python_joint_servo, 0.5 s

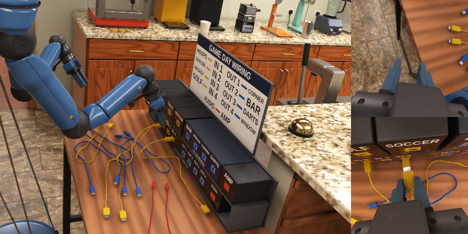R joints -22 25 96 -7 -97 15, 617 -25 951, 42 4 -91, 9 -100 0, 20. L joints 57 2 118 40 -112 -65, 383 440 922, 52 -29 -81, -46 -89 2, 34. Torso joints 668. Base. Camera 76 -1300 1662, 38 81 -44, 92 -36 14
right.servo_j([-0.388, 0.443, 1.674, -0.121, -1.698, 0.254])
right.gripper.move(0.020)
left.servo_j([0.994, 0.042, 2.067, 0.691, -1.958, -1.140])
left.gripper.move(0.034)
torso.move(0.668)
base.move(0.000, 0.000, 0.000)

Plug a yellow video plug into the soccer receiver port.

right.servo_j([-0.368, 0.492, 1.593, -0.152, -1.668, 0.322])
right.gripper.move(0.000)
left.servo_j([0.995, 0.041, 2.068, 0.691, -1.958, -1.140])
